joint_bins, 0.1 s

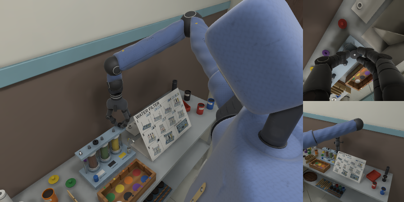R joints 117 57 -129 117 -69 5 -54, 652 -400 1065, 0 0 -100, -94 -34 0, 17, tips 0 -20 177, 15 19 177, -15 20 178. Torso joints 843. Base. Camera 148 288 1822, 33 -74 -58, -91 -42 2

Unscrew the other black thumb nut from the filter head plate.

129 127 127 128 129 128 90 3 128 128 128 128 128 128 128 128 128 128 128 128 128
